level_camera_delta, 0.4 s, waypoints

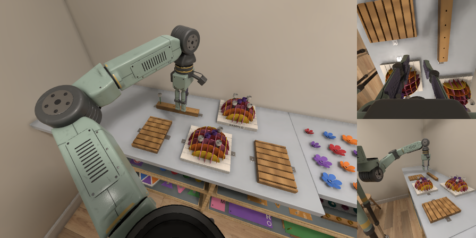R 19 370 474, 0 100 0, 42 0 91, 33. Base. Camera 514, 0 70 72, 100 0 0

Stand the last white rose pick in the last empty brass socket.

R410502615501489502500 B500500500
